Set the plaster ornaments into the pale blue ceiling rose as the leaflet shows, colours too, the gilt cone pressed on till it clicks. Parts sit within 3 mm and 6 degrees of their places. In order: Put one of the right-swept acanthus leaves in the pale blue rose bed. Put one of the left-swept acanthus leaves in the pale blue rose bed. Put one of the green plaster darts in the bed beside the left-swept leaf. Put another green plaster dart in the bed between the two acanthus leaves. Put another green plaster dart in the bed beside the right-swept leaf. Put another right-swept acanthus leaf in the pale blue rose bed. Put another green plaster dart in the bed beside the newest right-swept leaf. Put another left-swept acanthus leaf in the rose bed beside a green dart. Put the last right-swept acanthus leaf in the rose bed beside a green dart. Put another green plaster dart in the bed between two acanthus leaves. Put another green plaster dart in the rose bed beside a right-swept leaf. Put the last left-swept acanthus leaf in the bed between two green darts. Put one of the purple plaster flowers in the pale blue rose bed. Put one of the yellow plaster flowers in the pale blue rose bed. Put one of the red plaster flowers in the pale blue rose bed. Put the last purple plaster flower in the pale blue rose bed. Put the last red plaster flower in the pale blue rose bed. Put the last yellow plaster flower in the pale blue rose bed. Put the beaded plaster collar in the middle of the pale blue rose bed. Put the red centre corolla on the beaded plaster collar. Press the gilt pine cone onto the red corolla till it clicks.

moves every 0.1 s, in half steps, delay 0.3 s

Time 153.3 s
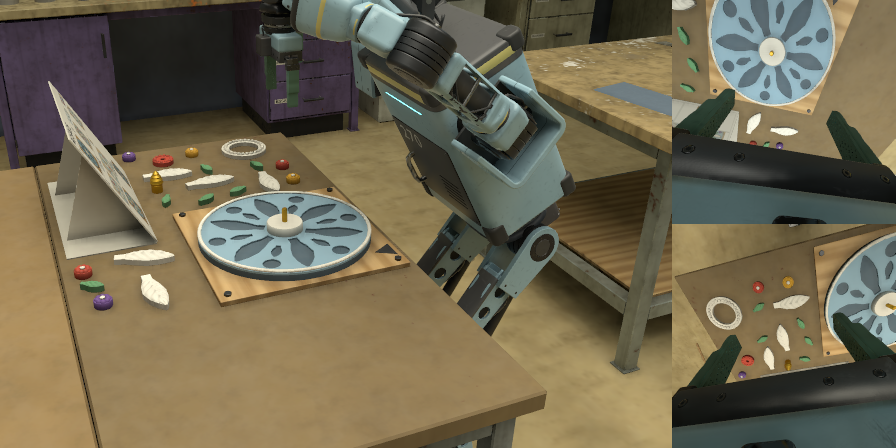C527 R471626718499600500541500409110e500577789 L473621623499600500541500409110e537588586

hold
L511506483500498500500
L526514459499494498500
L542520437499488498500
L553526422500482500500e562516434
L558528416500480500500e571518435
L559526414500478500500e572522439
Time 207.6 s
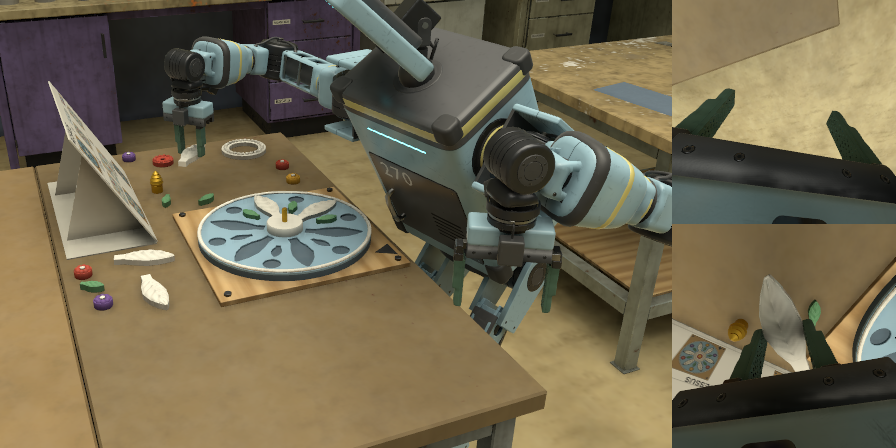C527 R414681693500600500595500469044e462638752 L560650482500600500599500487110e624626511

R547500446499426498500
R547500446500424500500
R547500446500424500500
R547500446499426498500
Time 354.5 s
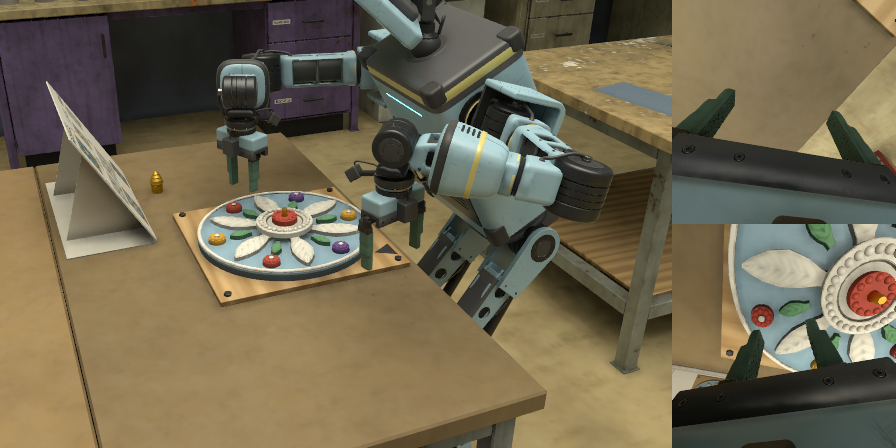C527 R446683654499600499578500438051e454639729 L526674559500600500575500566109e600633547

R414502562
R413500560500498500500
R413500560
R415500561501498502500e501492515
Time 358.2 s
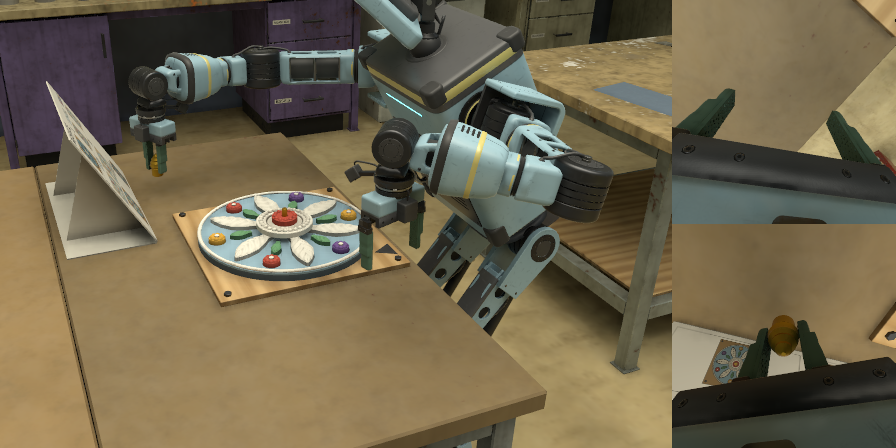C527 R391690696499600500581500441032e452641743 L526674559501600500575500566109e600633547

R586486436
R588496436e500500489
R590498435e500498483
R588500436500502500500e500500477
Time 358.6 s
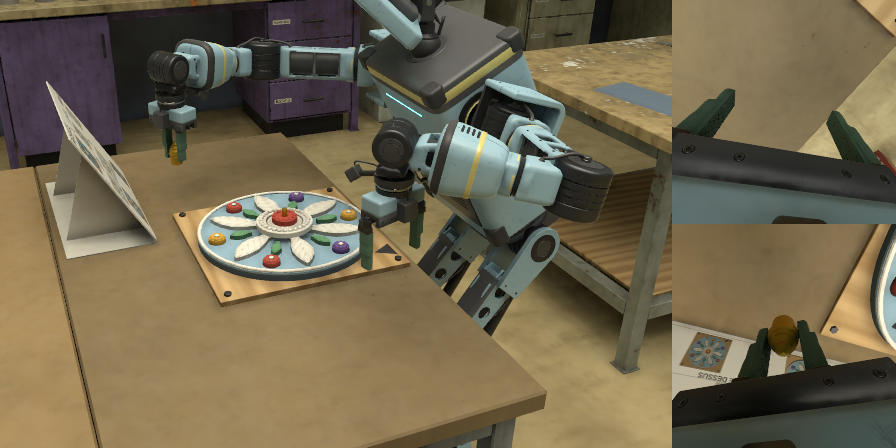C527 R407680684499600500581501441032e452637746 L526674559500600500575500566109e600633547

R587502434e501502468
R587498434
R588500436
R588502436
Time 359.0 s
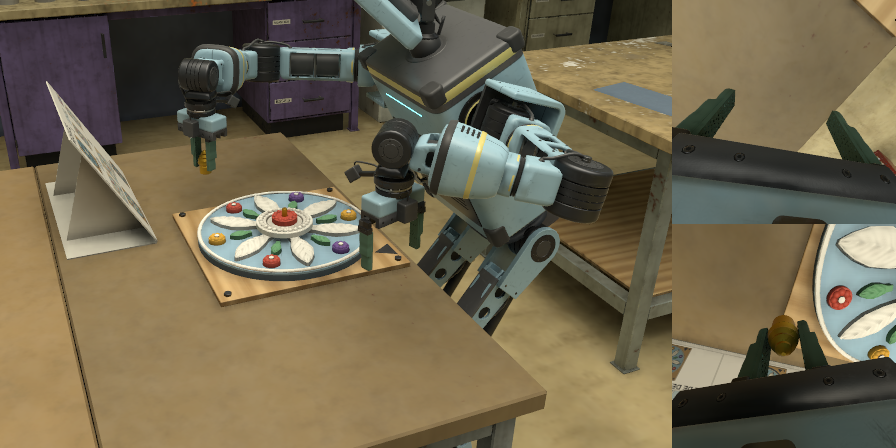C527 R429680668499600500580501440032e452637740 L526674559501600500575500566109e600634547

R587500434
R588500436e512496438
R586502436e516494437
R586502436e521496431
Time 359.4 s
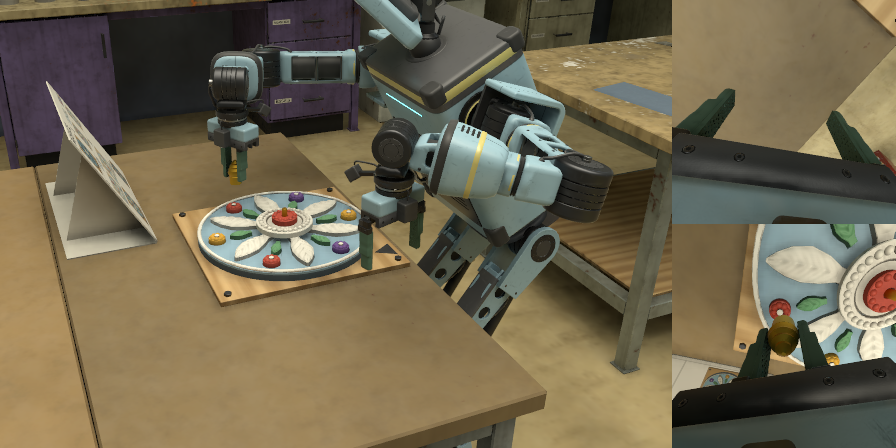C527 R446679655499600499580500440032e453637732 L526674559501600500575500566109e600633547

R579504441
R561508456
R541508471
R521506486
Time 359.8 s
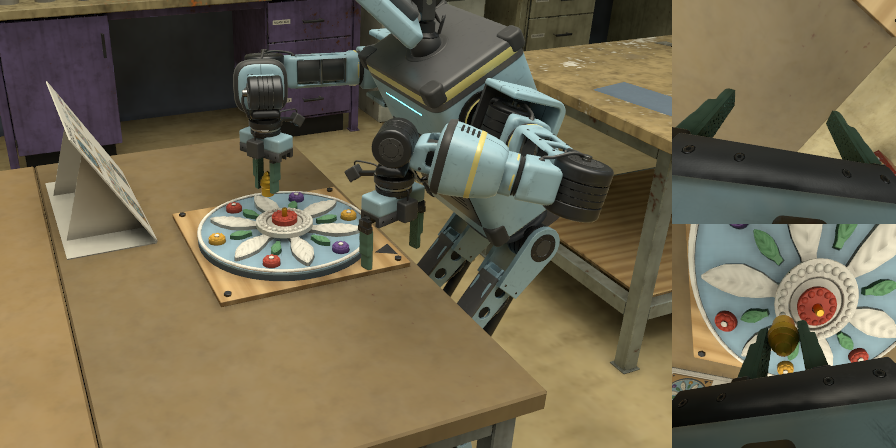C527 R465680640499600500580500440032e457637718 L526674559501600500575500566109e600633547

hold
hold
hold
hold
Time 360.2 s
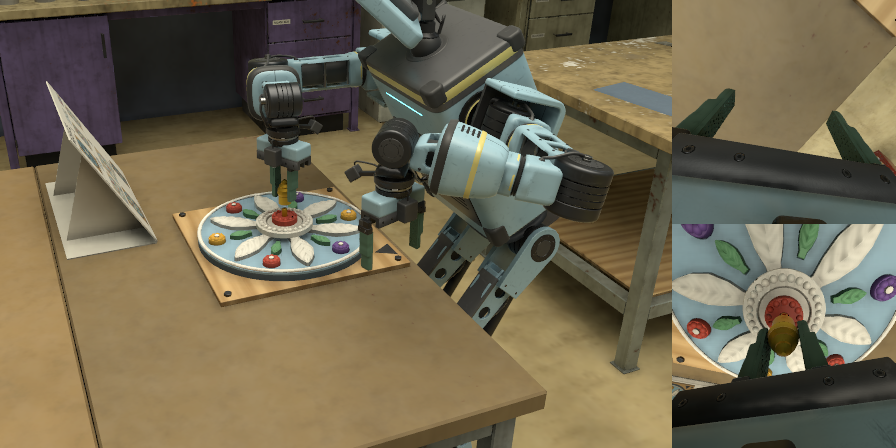C527 R472681635499600499580500440032e460638710 L526674559501600500575500566109e600633547

R497506499
R497512497
R499514496
R499514498
R500514500
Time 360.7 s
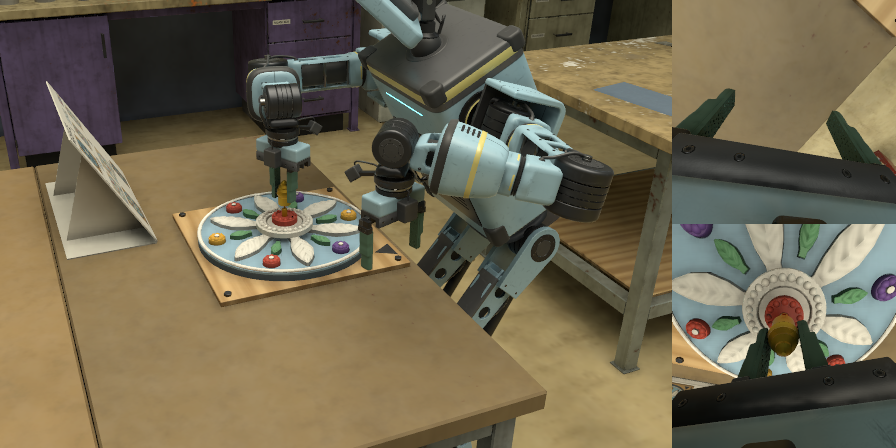C527 R472682634500600499580500440032e460638710 L526674559500600500575500566109e600633547

R500514500
R500516500
R500516500
R500512500
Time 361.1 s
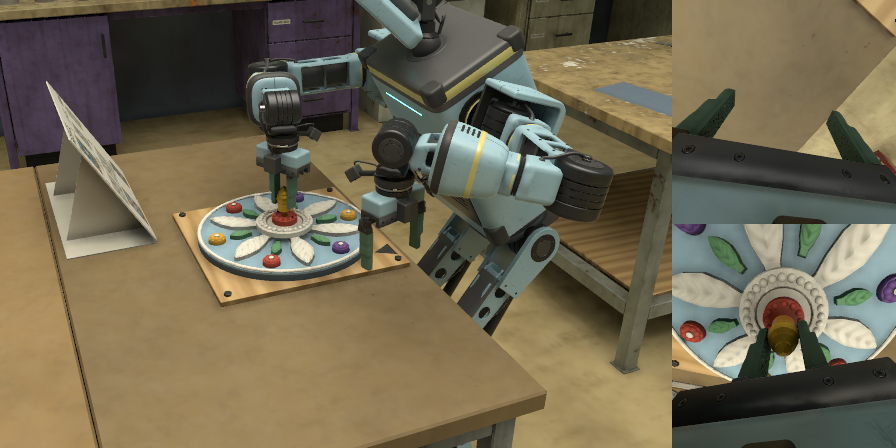C527 R472686634499600499580500440032e460640710 L526674559500600500575500566109e600633547

R500508500
R500506500
hold
hold
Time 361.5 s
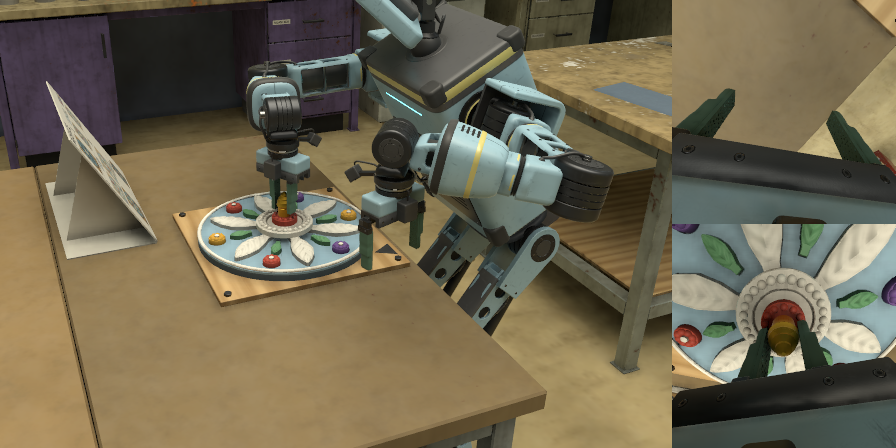C527 R472688634499600499580500440032e460642710 L526674559500600500575500566109e600633547

R500508500
R500510500
R500514500
R500518500
R500520500
R500522500
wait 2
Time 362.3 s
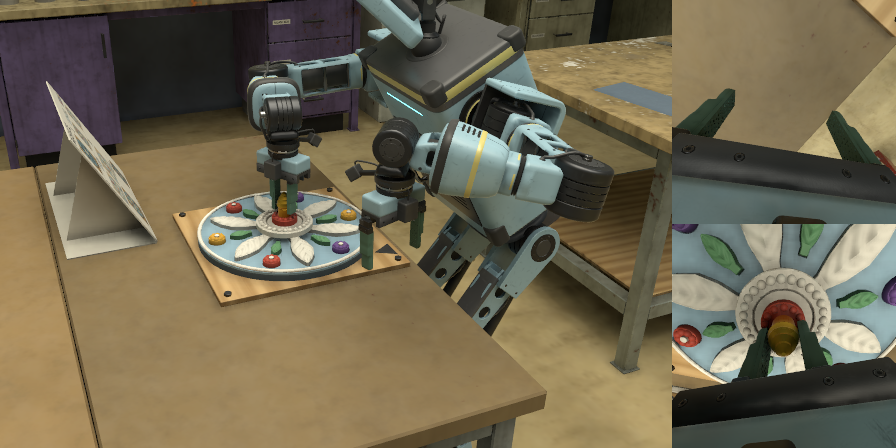C527 R472688634499600499580500440032e460642710 L527674559500600500575500566109e600633547

R500512500
R500504500
R500500500
R500496500
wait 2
R500496500502502499511
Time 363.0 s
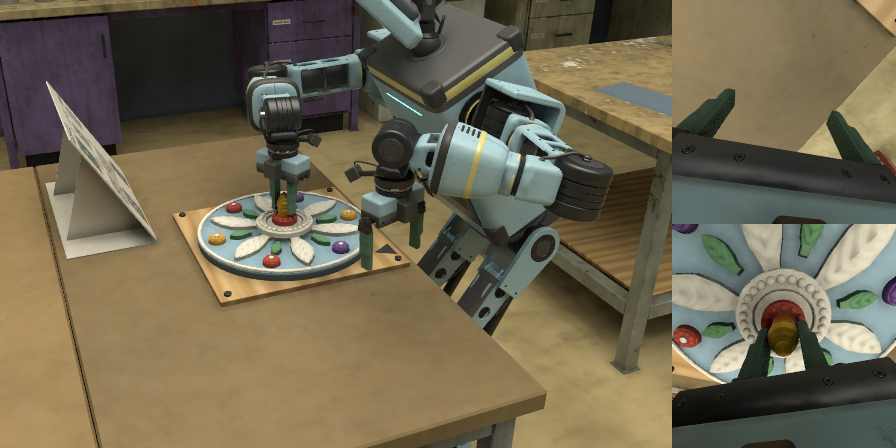C527 R472688634499600499580500440032e460642710 L526674559500600500575500566109e600633547

hold
R500496500500500500500
hold
R498484501e499482498
R500454500
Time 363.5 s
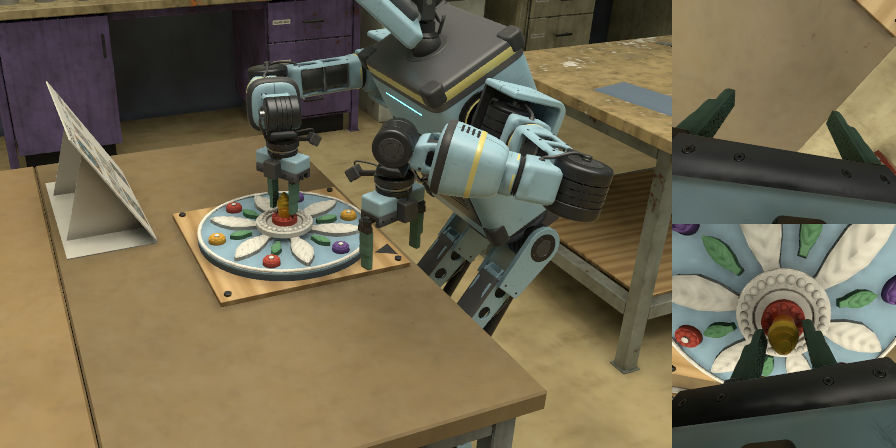C527 R472688634500600500580500440043e460642710 L526674559500600500575500566109e600633547

R498436507
R495438517
R487452541500500500540
R479468573501500502540e476472570
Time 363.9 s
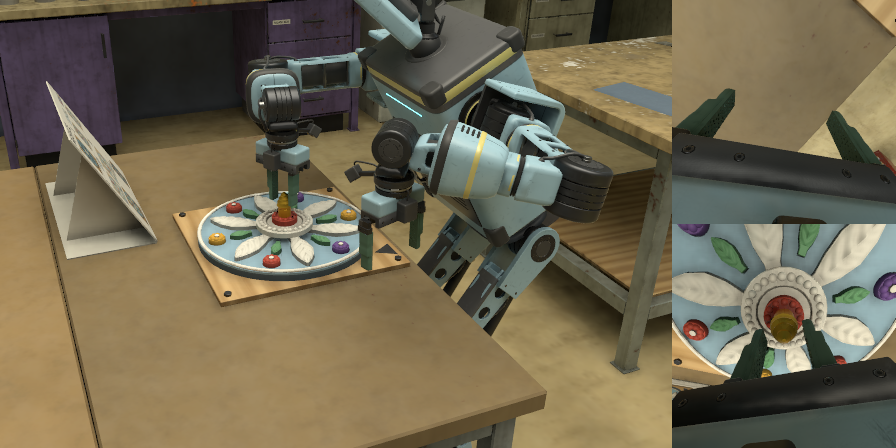C527 R472681634500600499580500440043e460638710 L526674559500600500575500566109e600633547

R472480595500500500540e473468592
R470486603502500499540e476482602
R469488606502500499533e481498604
R469490606e488504606
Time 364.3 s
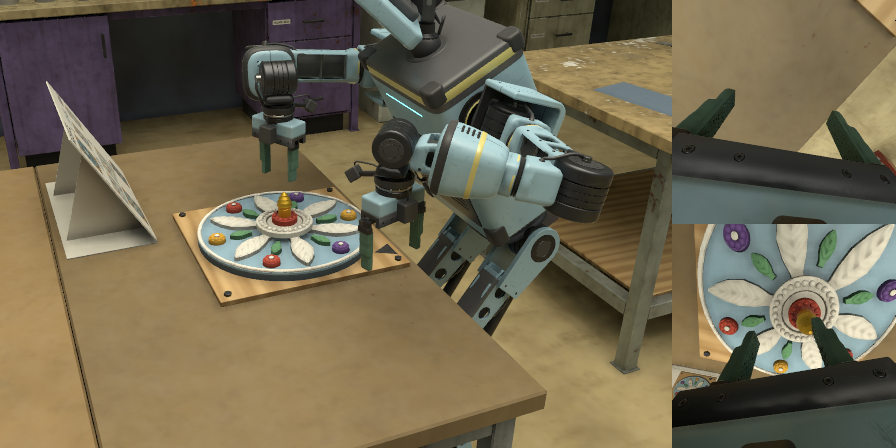C527 R468672646499600499580500440070e457632718 L526674559500600500575500566109e600633547

R471488605e496500605
R471490605e503502607
R468490604e510504602
R468490604e518504600
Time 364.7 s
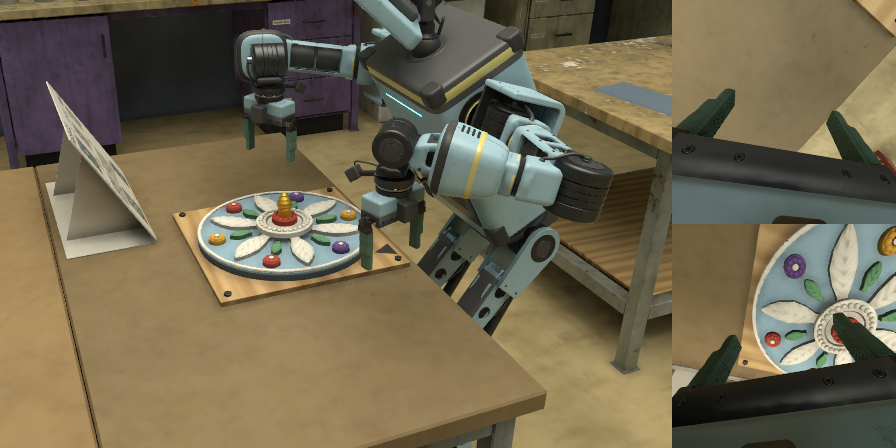C527 R462669669499600499580500440110e453630741 L526674559500600500575500566109e600633547

R468488604 Le500500500
R469490606
R470490603
R468488604
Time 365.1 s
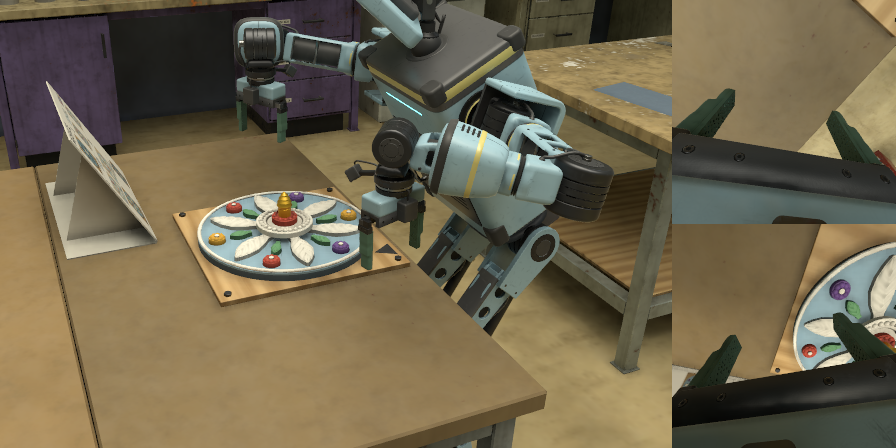C527 R455666693499600499580500440110e455631765 L526674559500600500575500566109e601633547

R468490604e547502585
R470490603e553498579
R470488603
R470488602500500500500
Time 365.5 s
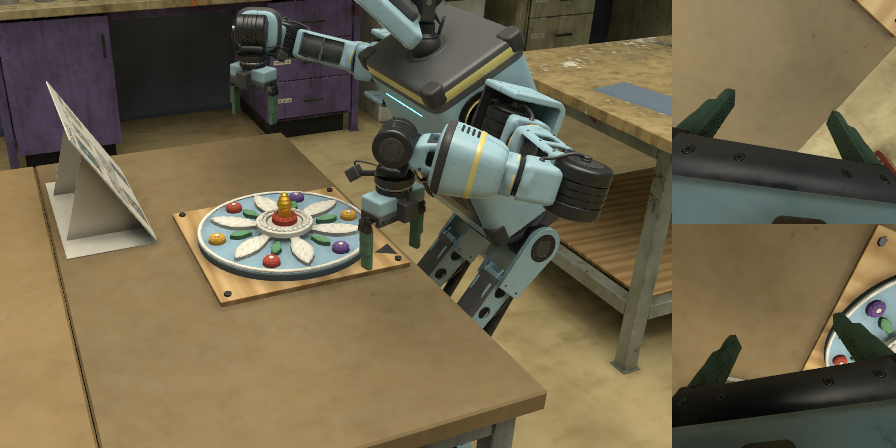C527 R449664716499600499580500440110e463633786 L526674559500600500575500566109e600633547

R475492585
R482494559
R489496536
hold
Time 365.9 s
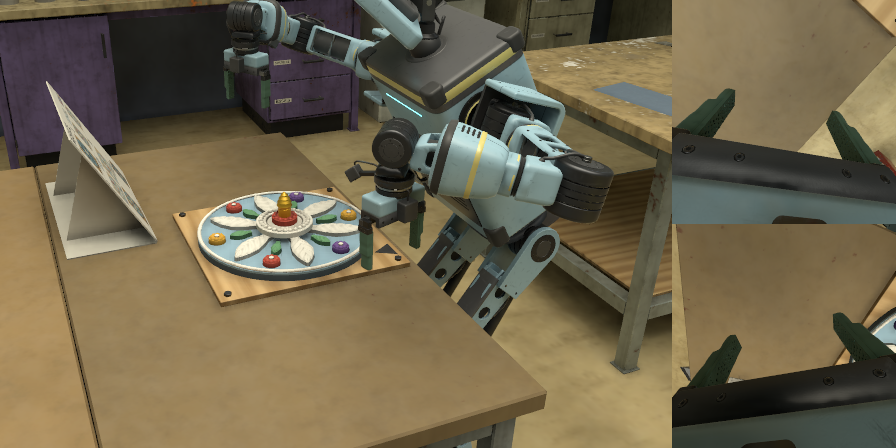C527 R442662739499600499580500440110e475634802 L526674559500600500575500566109e600633547

hold
hold
R500500500
hold
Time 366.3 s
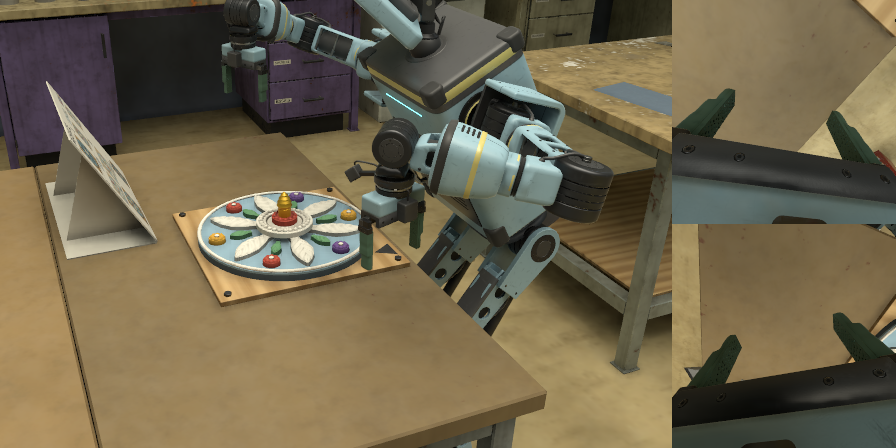C527 R440661746499600499580500440110e480634806 L526674559500600500575500566109e600633547

hold
hold
hold
hold
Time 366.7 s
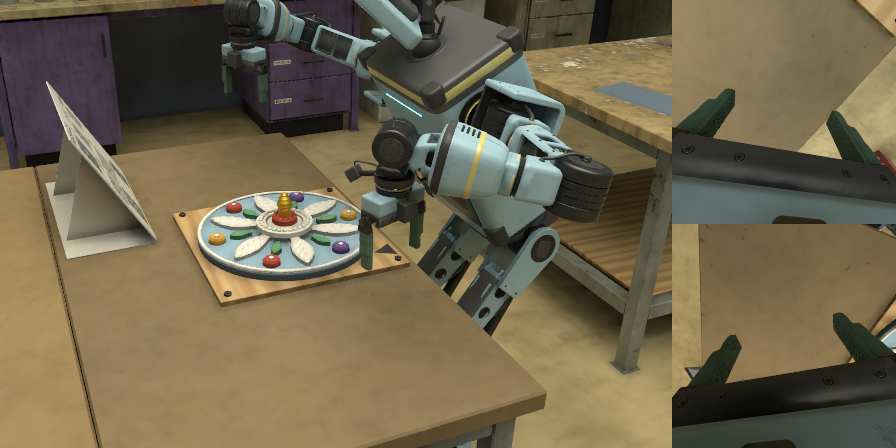C527 R440661746499600499580500440110e479634806 L526674559500600500575500566109e600633547

hold
hold
hold
hold
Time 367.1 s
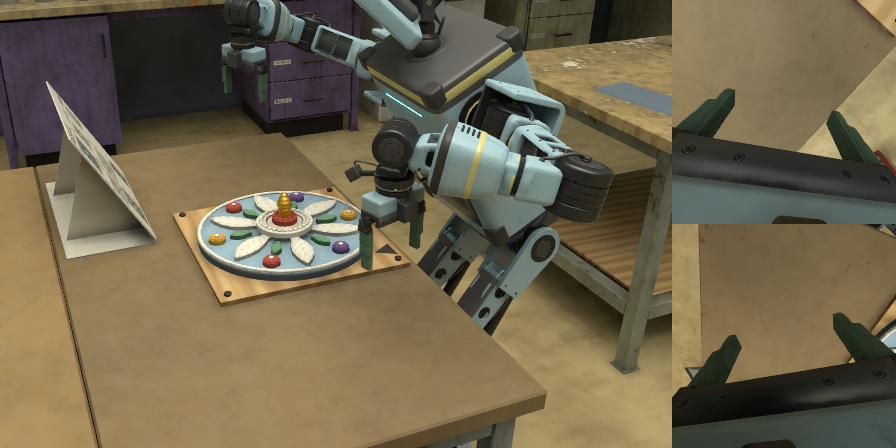C527 R440661746499600499580500440110e479634806 L526674559500600500575500566109e600633547

done
